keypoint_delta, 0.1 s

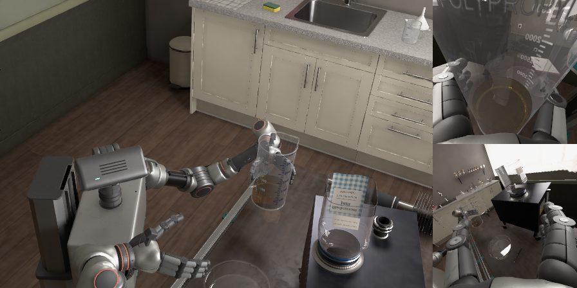R -22 937 894, 88 15 45, 41 21 -89, 126, tips 0 -75 145, 23 74 147, 0 74 147, -23 74 147. L 253 1201 1481, 7 15 -99, -100 -3 -8, 123, tips 0 71 145, 23 -72 146, 0 -70 147, -23 -69 147. Base. Camera 1487, 3 59 81, 100 -5 0

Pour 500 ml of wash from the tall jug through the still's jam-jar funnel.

R499500499500499501500500501 L493464471482490516452501480t500470506i500516505m500521505r500523505 B500500500
